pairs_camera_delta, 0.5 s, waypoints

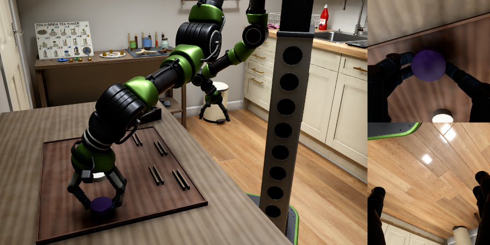R 162 -27 1717, 8 85 52, -93 -12 34, 126, tips 0 -75 146, 12 74 147, -12 74 147. L -185 179 726, 4 92 39, -100 4 2, 41, tips 0 30 144, 12 -28 146, -12 -28 146. Base. Camera 1308, 0 -92 -39

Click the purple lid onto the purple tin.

R: position x=+0 y=+0 z=+0 rotation rx=-0.1 ry=+0.0 rz=+0.0 index index_x=+0 index_y=+0 index_z=+0 middle middle_x=+0 middle_y=+0 middle_z=+0 | L: position x=-10 y=-123 z=+69 rotation rx=-0.2 ry=+11.3 rz=+4.9 grip=-15 thumb thumb_x=+0 thumb_y=-22 thumb_z=-6 index index_x=+0 index_y=+19 index_z=-5 middle middle_x=+0 middle_y=+20 middle_z=-6 | base forward=+0 left=+0 turn_left=+0.0
